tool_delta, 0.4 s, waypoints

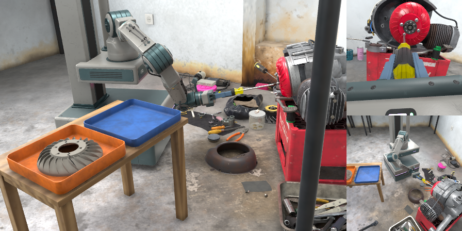R 219 620 1570, 98 -18 -12, -16 -22 -96, 31. Base. Camera 952, -2 42 91, 100 6 0

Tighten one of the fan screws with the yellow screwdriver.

R502499501499501603490 B500500500
